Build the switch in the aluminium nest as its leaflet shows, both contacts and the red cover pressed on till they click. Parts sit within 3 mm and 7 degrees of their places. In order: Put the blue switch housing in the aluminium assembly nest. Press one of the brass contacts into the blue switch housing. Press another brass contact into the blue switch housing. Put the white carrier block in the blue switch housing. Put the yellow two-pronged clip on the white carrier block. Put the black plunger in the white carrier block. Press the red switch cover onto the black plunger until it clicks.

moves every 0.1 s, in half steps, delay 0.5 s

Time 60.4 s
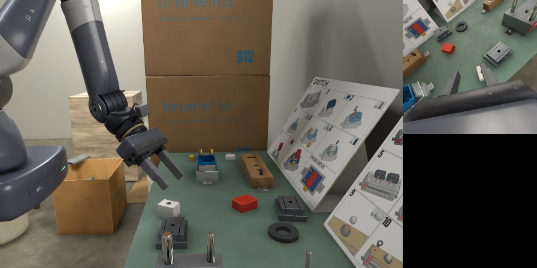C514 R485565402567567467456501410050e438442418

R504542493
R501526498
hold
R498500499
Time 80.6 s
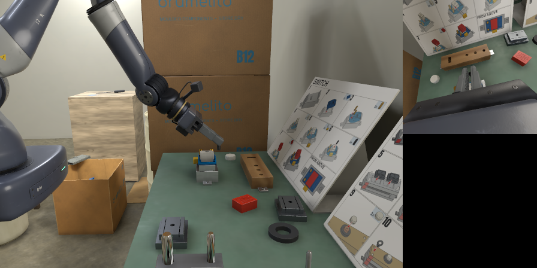C514 R511555449579562499502496400008e434443431

hold
hold
hold
hold
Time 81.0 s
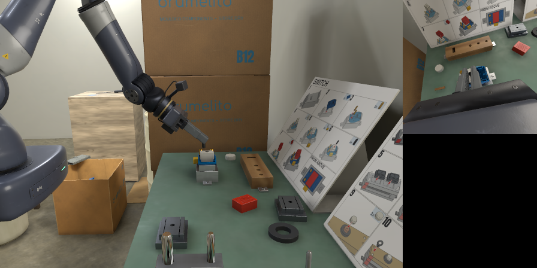C514 R503555454578562499502495400008e430441435

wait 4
R509508496501500498500
R517516493
R513518493
R504516497
R498510499
hold
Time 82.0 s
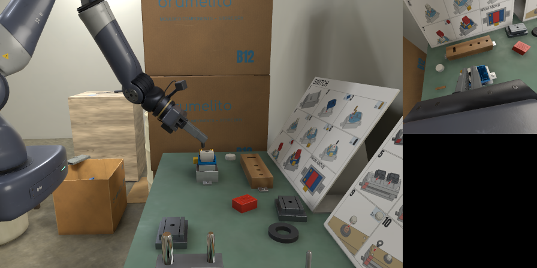C514 R502555454578562499502495400008e430441435

hold
R499498497
hold
hold
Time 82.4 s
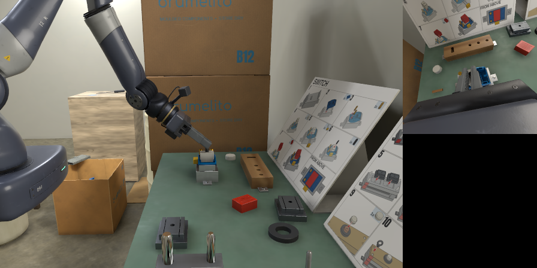C514 R505559453579562499502495400008e434444436

hold
R499498497
hold
R499498497
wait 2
R499506497
R499512497502500501514
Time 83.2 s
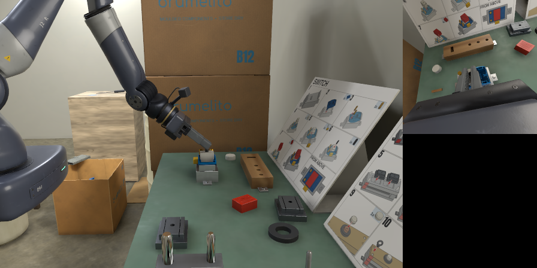C514 R505559453579562499502495400008e434445436

R499508497
hold
R498500499
hold
hold
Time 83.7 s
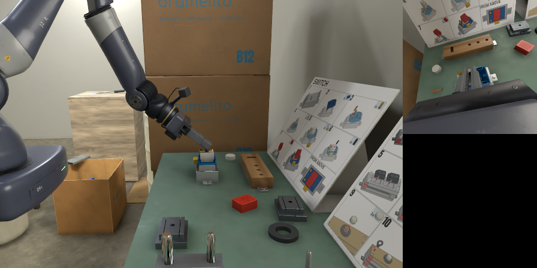C514 R505560453579562499502495400008e434445437

hold
R499484497
R499470497
R500468496500498500500
R502478487498498504534
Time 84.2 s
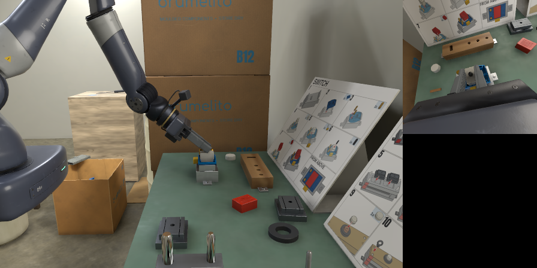C514 R505561453578562499502496400022e435446437

R507488468494496512500
R513494448493492519500
R516498437494490521500
R516502432495488522500
R518502433499484520500
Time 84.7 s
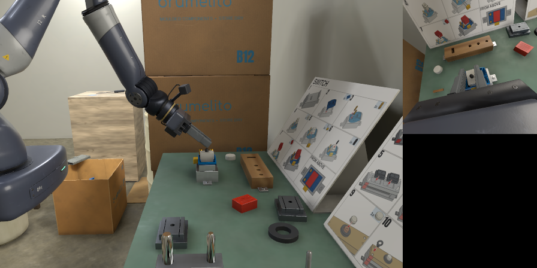C514 R505557453578562500503496400022e432443435

R517502435503482515500
R516502441505484512500
R515502447505484507500
R515506449507482504500
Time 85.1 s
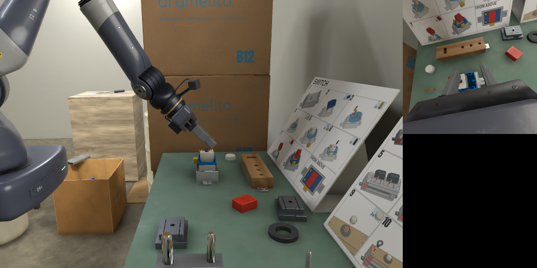C514 R508555443570571500509491401053e432439426

R517510444509480500500
R520514443510480494500
R520522443512478490500
R521528446511476488500
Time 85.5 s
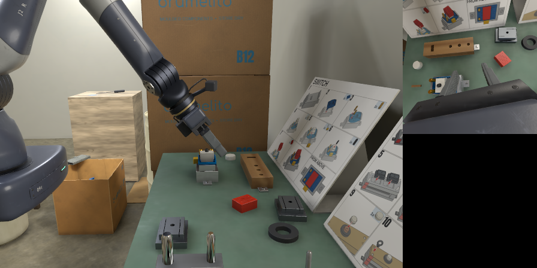C514 R512556429560579509522494403056e434438414

R520532447511478483500
R517532453510482480500
R515526463507486481500
R509520473504490484500
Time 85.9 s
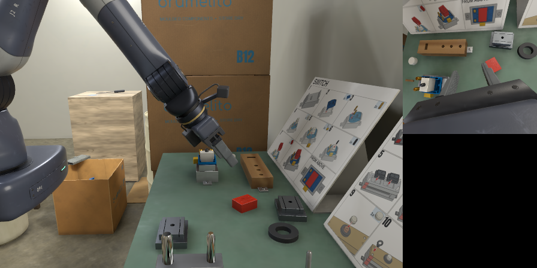C514 R516558417558579522536500407056e439440403

R504510484
R501504494502498496500
R499500497501500498500
R498500499
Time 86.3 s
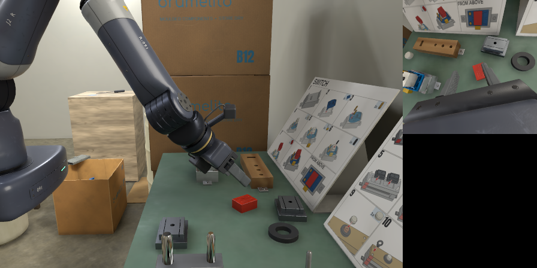C514 R520565407560571536549502413056e448449391

hold
hold
hold
hold
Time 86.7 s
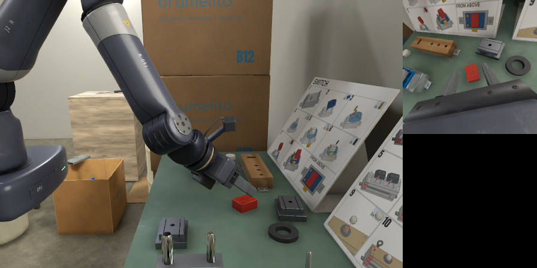C514 R523568402564565541554500416056e452454385

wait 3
R499498502
R498498504
hold
hold
R504516504500500500490
R512534508
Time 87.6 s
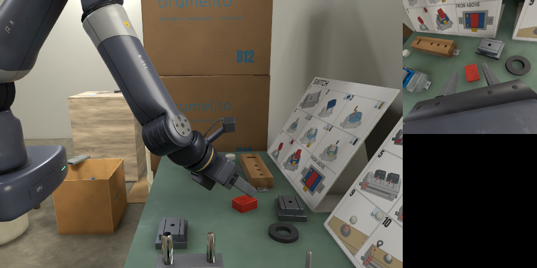C514 R523569402564564542554500416056e452454385

R512540508
R508538506
R503524504
hold
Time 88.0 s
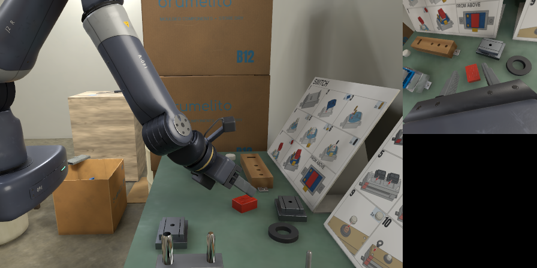C514 R523568402564564542554500416056e452454386

hold
R498498499500500500460
R498498499500500500460
R498498499500500500460
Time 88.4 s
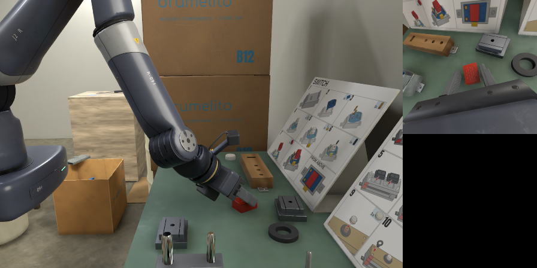C514 R525577404564564542554500416046e457461386

R498498499500500500465
hold
hold
hold
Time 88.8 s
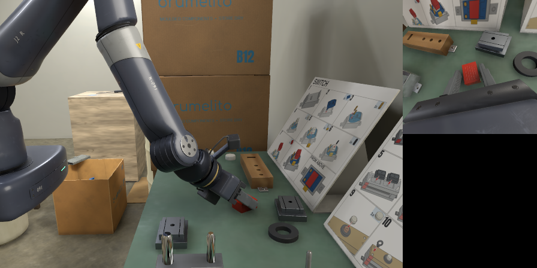C514 R525578404564564542554500416044e458462386

hold
R499480502
R497460501
R496444503499502502500
R494440508499504506500
R483446520498508513500
R474456529496512516500
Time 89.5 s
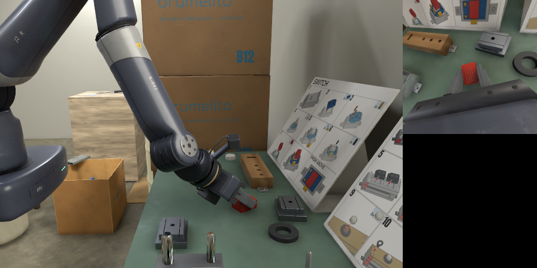C514 R525578404564564542554500416033e458462386

R469466538494516517500
R468474542491518518500
R467480544490518515500
R465484547491518513500
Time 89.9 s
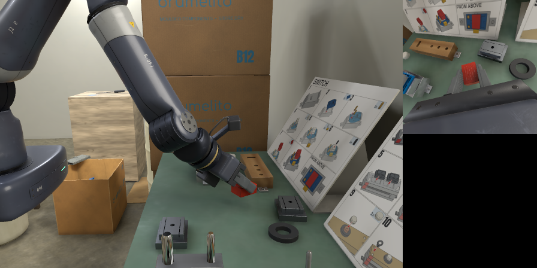C514 R525569405564565541553500415033e451453389

R463490551491520509500
R462492548490520506500
R468494540492518503500
R476498530495512502500
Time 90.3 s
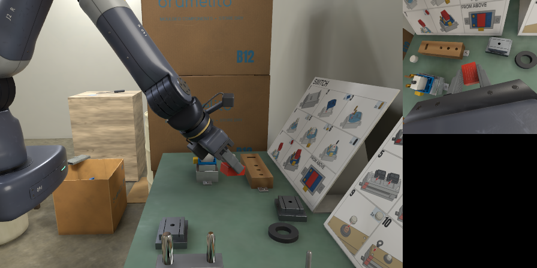C514 R518559413559575530543503410033e442443398

R480500526496510500500
R479498528495510497500
R474498538495512493500
R468498546496514489500
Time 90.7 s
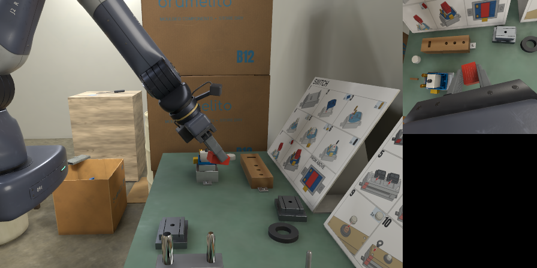C514 R511557424557581516529499404033e435437409

R466496554498514486500
R466496554500514482500
R466496554502512479500
R467496553504508479500
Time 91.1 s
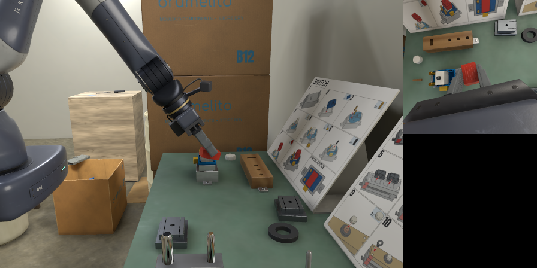C514 R507556429558581508521495402033e431436415

R474496543506504483500
R482496531506502488500
R490498515504502493500
R495498506502502496500
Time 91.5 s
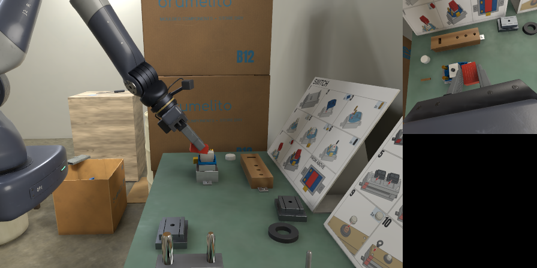C514 R499556442567575500509492401033e428436425

hold
hold
hold
hold
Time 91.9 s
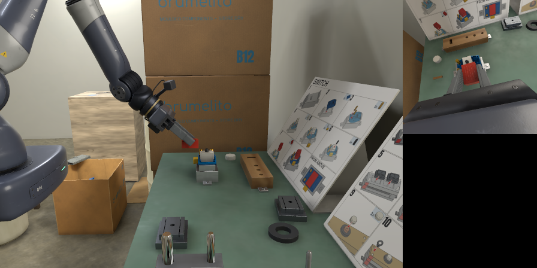C514 R493555452576565500504495400033e425438434

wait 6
R499500497
hold
hold
R499498497
hold
hold
R512498499497500496500
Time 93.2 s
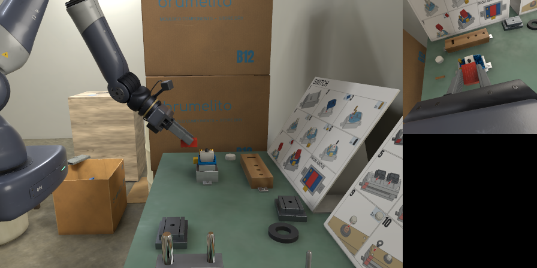C514 R493555453577564499503496400033e425439435

R527498500494500490500
R542498501491500487500
R547498504490500484500
R539504502491500487500
R524512501493500492500
R510516498497500496500
R501516498
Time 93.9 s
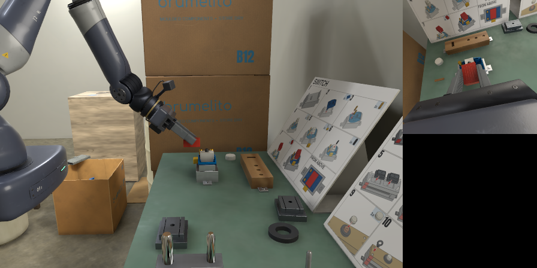C514 R495555453579562498503493400033e427440436

R499510493
R499502488503500499500
R499500488509498500500
R500500491516498499500
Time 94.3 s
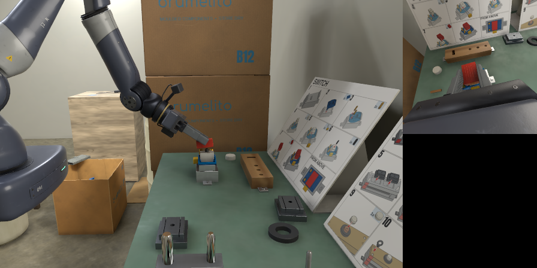C514 R504557454584554494502486401033e432446440

R501502494520498501500
R502502496520498501500
R503500499513498502500
R503500499504500504500
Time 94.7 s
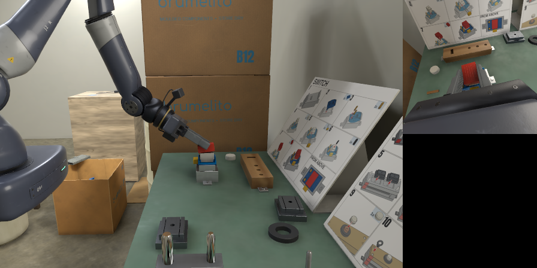C514 R504559453584554494502486401033e435447441

R503500499500500509500
R503502499496500512500
R500502500495500513500
R500504500498500513500
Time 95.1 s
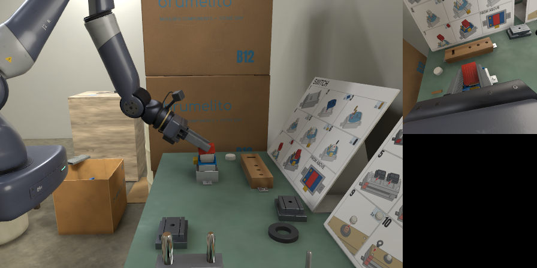C514 R505559452584554502503498400033e436447437

R500502500
hold
hold
R499502497
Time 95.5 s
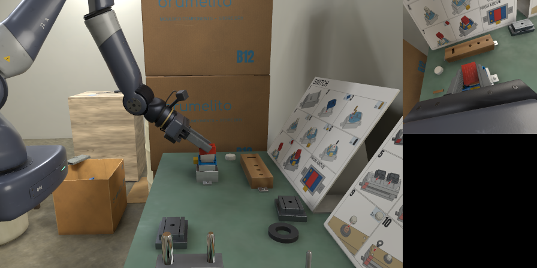C514 R505560452580559503504501400033e436446435

R499508497
R498510499
R498514499
hold
